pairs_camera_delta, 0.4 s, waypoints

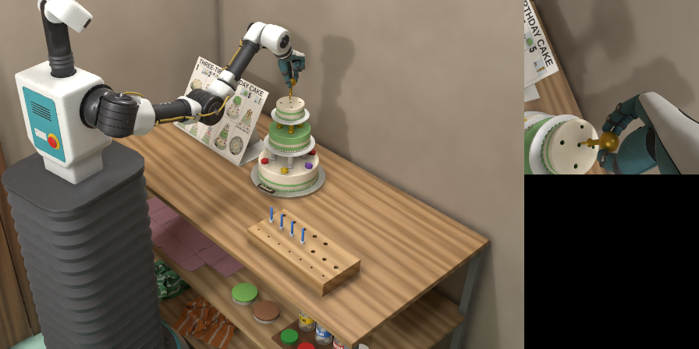R 98 -316 2304, 19 84 51, 31 -54 78, 23, tips 15 26 124, 24 63 125, 6 65 125, -10 43 55, -22 42 51. Base. Camera 1443, 0 -82 -57

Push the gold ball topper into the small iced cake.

position x=-3 y=+3 z=+3 rotation rx=-1.7 ry=+2.1 rz=-2.9 grip=-15 thumb thumb_x=+1 thumb_y=+11 thumb_z=-2 index index_x=-1 index_y=-4 index_z=-1 middle middle_x=+0 middle_y=-5 middle_z=-2 ring ring_x=+0 ring_y=+0 ring_z=+1 little little_x=+0 little_y=+0 little_z=+0 | base forward=+0 left=+0 turn_left=+0.0
